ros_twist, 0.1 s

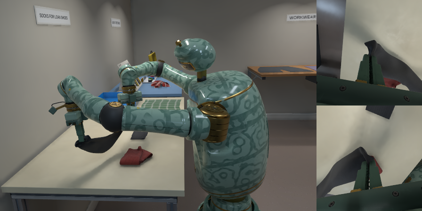R 463 -158 163, -7 9 -99, -84 -54 1, 4. L 616 113 163, -10 1 -99, 2 -100 -1, 3. Base. Camera 204 1067 566, 10 -96 -27, -99 -9 -4

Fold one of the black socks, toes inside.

right_twist: {linear: {x: 0.000, y: 0.000, z: 0.000}, angular: {x: 0.00, y: 0.00, z: 0.00}}
right_gripper: {position: 0.006}
left_twist: {linear: {x: 0.000, y: 0.000, z: 0.000}, angular: {x: 0.00, y: 0.00, z: 0.00}}
left_gripper: {position: 0.001}
cmd_vel: {linear: {x: -0.012, y: -0.072}, angular: {z: 0.00}}
